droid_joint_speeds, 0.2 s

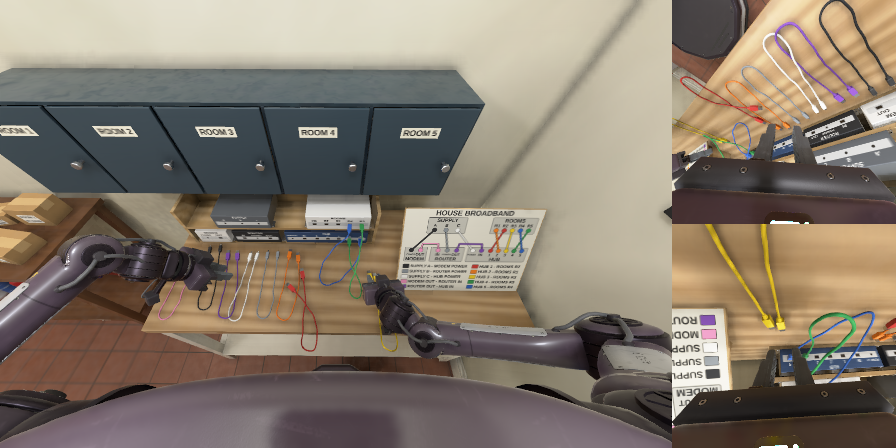R joints 31 49 -96 109 36 -51 59, 439 -125 81, 74 9 -67, -12 99 0, 22. L joints -20 66 9 115 -64 -12 55, 411 316 183, 32 -33 -89, 71 70 0, 24. Torso joints 785. Base. Head 0 52. Camera 129 1 769, 61 0 -79, 0 -100 0

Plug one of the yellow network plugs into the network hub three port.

[-0.06, -0.06, -0.01, -0.19, -0.03, 0.15, 0.05, 0.89, 0.01, 0.00, -0.01, 0.00, 0.00, 0.00, 0.00, 0.79, -0.001, 0.000, 0.000, 0.00, 0.00, 0.00]
